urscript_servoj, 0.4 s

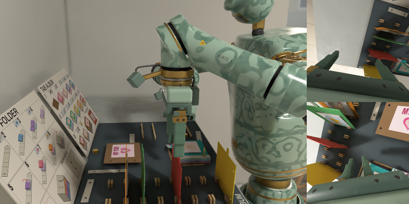R joints 89 11 -87 118 89 -95 106, 392 89 883, 21 37 -91, 52 -83 -21, 24. L joints 102 76 -69 110 153 -141 90, 436 405 1021, 0 -1 -100, -1 -100 1, 110. Torso joints 240. Base. Camera 521 1000 1266, -7 -96 -26, -100 7 0
servoj([1.5447, 0.1883, -1.5186, 2.0584, 1.5457, -1.6526, 1.8417]) # right
rq_move(200) # right
servoj([1.7814, 1.3279, -1.1985, 1.9185, 2.6617, -2.4630, 1.5645]) # left
rq_move(0) # left
set_torso([0.240])
set_base([0.000, 0.000, 0.0000])

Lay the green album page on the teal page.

servoj([1.3815, 0.3091, -1.3916, 2.0185, 1.3142, -1.3148, 1.1665]) # right
servoj([1.7816, 1.3275, -1.1990, 1.9186, 2.6618, -2.4636, 1.5654]) # left
set_base([0.000, 0.000, -0.0005])
